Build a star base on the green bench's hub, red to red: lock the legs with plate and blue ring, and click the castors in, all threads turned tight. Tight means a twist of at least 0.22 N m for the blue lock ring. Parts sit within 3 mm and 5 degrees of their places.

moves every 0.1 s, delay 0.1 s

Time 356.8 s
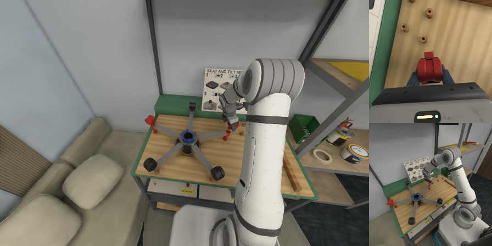C544 R576654396533594507518501402046e550541321

R500512499
R500513500
R500515500
R500515500
R500515500
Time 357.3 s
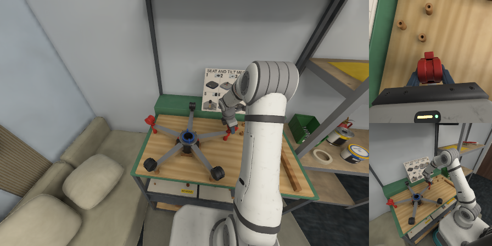C544 R576660396533594507518501402046e551543324

R500521500
R500521500
hold
R500515500
R500510500
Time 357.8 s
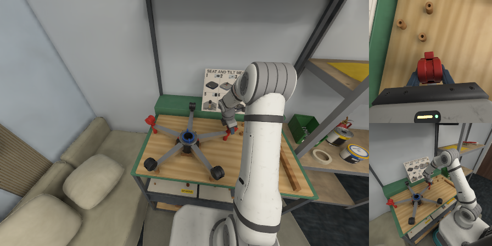C544 R576661397533594508518502402046e551544326

R500505500
R500500500
R500499499
hold
R500499500500500501500
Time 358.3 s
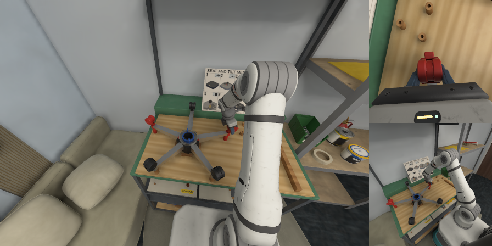C544 R576660396534594507518501402046e550543324

R500499500
hold
hold
hold
R500500500500500501520
hold
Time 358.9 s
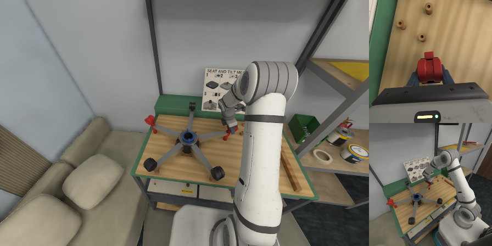C544 R576660396534594507518501402046e551543324

hold
hold
hold
hold
R500497499
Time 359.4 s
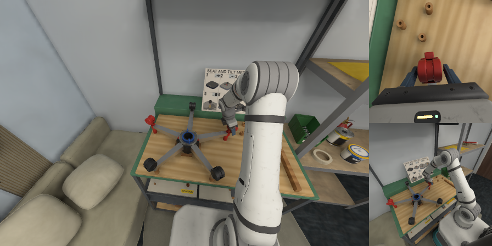C544 R576660396533594507518501402066e551543324

R500489500
R500478500
R501467499
R500461498
R500459496
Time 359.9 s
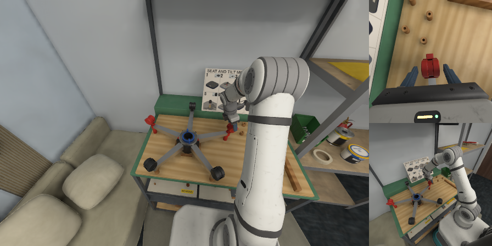C544 R576648396533594507518501402066e550539319

R498462488
R496466477
R493472468
R492478464
R494485468
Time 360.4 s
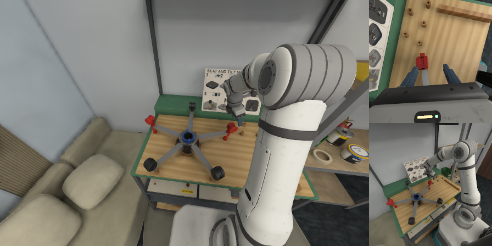C544 R574629385533594507518501402066e549529303

R495490477
R497495487
R499499495
hold
R500501500
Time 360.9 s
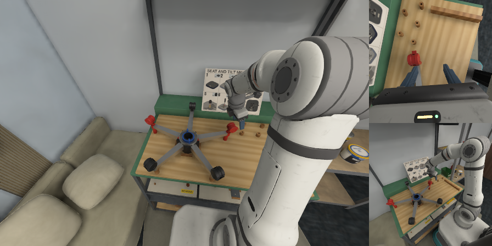C544 R572625376533594507518501402066e547525291

hold
hold
hold
hold
hold
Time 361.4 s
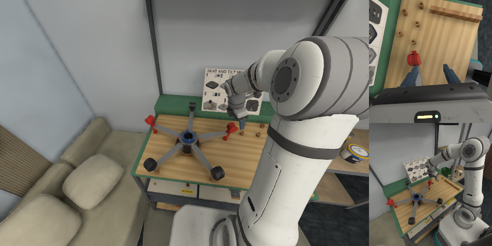C544 R572625376533594507518501402066e547525291

hold
hold
hold
hold
hold
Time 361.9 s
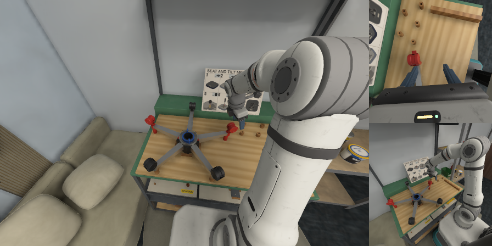C544 R572625376533594507518501402066e547525291

done
